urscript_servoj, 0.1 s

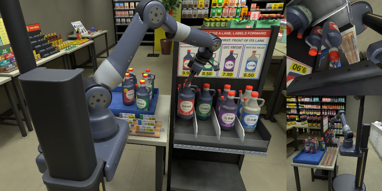R joints 56 46 62 16 90 41, 381 -371 271, 7 40 -92, -99 17 0, 30. Torso joints 575. Base. Camera -561 -304 642, 89 16 -44, 17 -99 -2
servoj([0.9846, 0.7943, 1.0838, 0.2808, 1.5701, 0.7089])
rq_move(185)
set_torso([0.575])
set_base([0.000, 0.000, 0.0000])

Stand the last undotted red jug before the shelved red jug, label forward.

servoj([0.9798, 0.8268, 1.1010, 0.2814, 1.5218, 0.6990])
rq_move(255)
set_base([0.000, 0.000, -0.0001])
